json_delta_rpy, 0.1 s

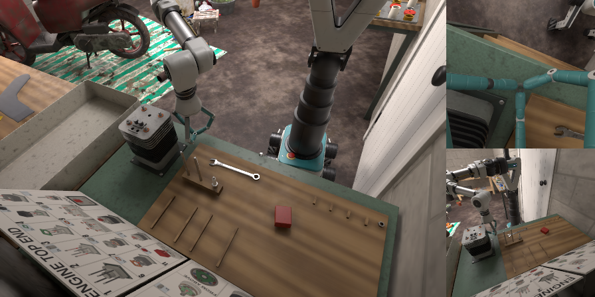R 401 -397 0, 0 0 -100, 32 95 0, 10, tips 0 -12 166, 10 5 166, -10 5 166. Base. Camera 905 -74 662, -57 -25 -78, -32 94 -7

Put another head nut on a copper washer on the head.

{"arm": {"position": {"x": -0.4, "y": -0.1, "z": 14.6}, "grip": 0.00}}
